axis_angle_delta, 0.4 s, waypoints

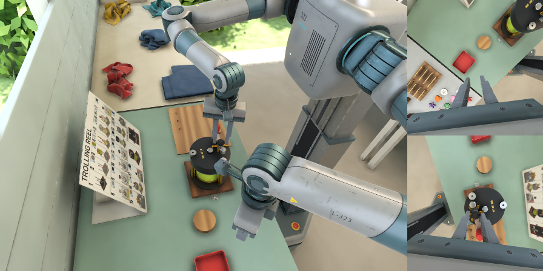R 414 100 217, 0 0 -100, 92 -38 0, 31. L 453 431 265, 0 0 -100, -63 -77 0, 31. Base. Camera 626 639 874, -18 -65 -74, -97 23 3

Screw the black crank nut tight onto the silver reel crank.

right position: 0.5 -4.2 4.5
left position: 0.0 0.0 0.0; rotation: 0.99 -0.16 -0.06 0.1
base: 0.0 0.0 0.0
